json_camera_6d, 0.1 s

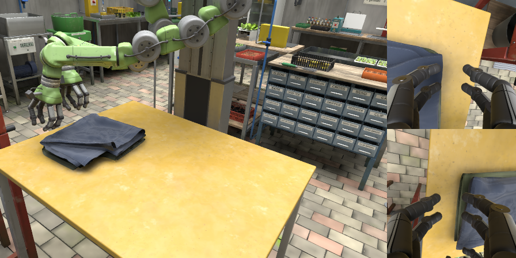R -489 -96 1218, 14 95 28, 92 -2 -40, 34, tips 18 -25 146, 18 25 147, -18 25 146, -18 -25 146. L -543 -19 1057, -30 90 32, -88 -39 27, 36, tips 19 26 147, 18 -26 147, -18 -26 147, -18 26 147. Base. Camera 593, 7 -89 -45
{"right": {"position": [-0.489, -0.096, 1.218], "rotation": [0.378, -0.313, 0.871, 0.915, -0.016, -0.402], "gripper": 0.034, "thumb": [0.018, -0.025, 0.146], "index": [0.018, 0.025, 0.147], "middle": [-0.018, 0.025, 0.146], "ring": [-0.018, -0.025, 0.146]}, "left": {"position": [-0.543, -0.019, 1.057], "rotation": [-0.364, 0.201, -0.909, -0.881, -0.392, 0.266], "gripper": 0.036, "thumb": [0.019, 0.026, 0.147], "index": [0.018, -0.026, 0.147], "middle": [-0.018, -0.026, 0.147], "ring": [-0.018, 0.026, 0.147]}, "base": [0.000, 0.000, 0.000]}

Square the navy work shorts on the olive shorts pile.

{"right": {"position": [-0.492, -0.106, 1.214], "rotation": [0.377, -0.321, 0.869, 0.917, -0.004, -0.400], "gripper": 0.034, "thumb": [0.018, -0.025, 0.146], "index": [0.018, 0.026, 0.146], "middle": [-0.018, 0.026, 0.146], "ring": [-0.018, -0.025, 0.146]}, "left": {"position": [-0.540, -0.026, 1.054], "rotation": [-0.361, 0.210, -0.908, -0.887, -0.378, 0.265], "gripper": 0.036, "thumb": [0.019, 0.026, 0.147], "index": [0.018, -0.027, 0.146], "middle": [-0.018, -0.026, 0.147], "ring": [-0.018, 0.026, 0.147]}, "base": [0.000, 0.000, 0.000]}
